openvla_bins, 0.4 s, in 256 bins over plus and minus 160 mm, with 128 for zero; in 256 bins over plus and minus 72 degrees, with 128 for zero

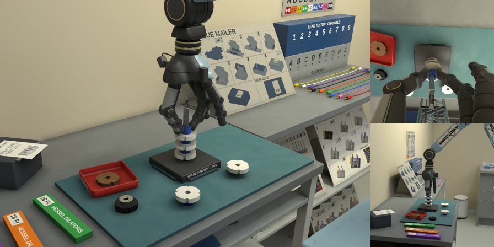R 2 0 996, -2 92 38, 77 -23 60, 21, tips 0 -23 175, 30 94 176, 0 21 178, -30 94 176. Camera 505, 2 -92 -38

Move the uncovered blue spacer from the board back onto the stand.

128 119 124 128 128 128 46 128 123 129 128 128 128 128 133 129 128 128 128
